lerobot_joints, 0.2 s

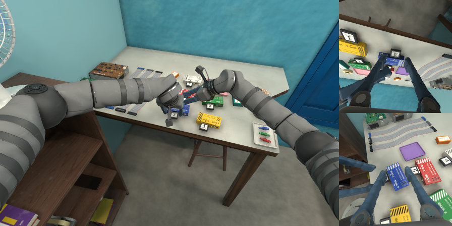R joints 55 31 -53 71 -114 61 -54, 730 -123 890, 43 62 -66, 84 -55 2, 58. L joints 84 7 -101 74 -138 71 -138, 670 -69 871, 46 -14 -88, 28 96 0, 56. Camera 101 -7 1429, 71 -6 -71, -8 -100 0
{"right_j1.pos": 55.1, "right_j2.pos": 31.4, "right_j3.pos": -52.8, "right_j4.pos": 70.5, "right_j5.pos": -113.8, "right_j6.pos": 61.3, "right_j7.pos": -53.9, "right_grip.pos": 47, "left_j1.pos": 83.5, "left_j2.pos": 6.6, "left_j3.pos": -101.4, "left_j4.pos": 73.7, "left_j5.pos": -138.4, "left_j6.pos": 70.9, "left_j7.pos": -138.3, "left_grip.pos": 45}

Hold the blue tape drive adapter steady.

{"right_j1.pos": 53.8, "right_j2.pos": 29.9, "right_j3.pos": -52.0, "right_j4.pos": 69.9, "right_j5.pos": -115.2, "right_j6.pos": 58.4, "right_j7.pos": -49.6, "right_grip.pos": 47, "left_j1.pos": 82.4, "left_j2.pos": 6.2, "left_j3.pos": -101.3, "left_j4.pos": 72.0, "left_j5.pos": -138.8, "left_j6.pos": 69.0, "left_j7.pos": -138.5, "left_grip.pos": 45}
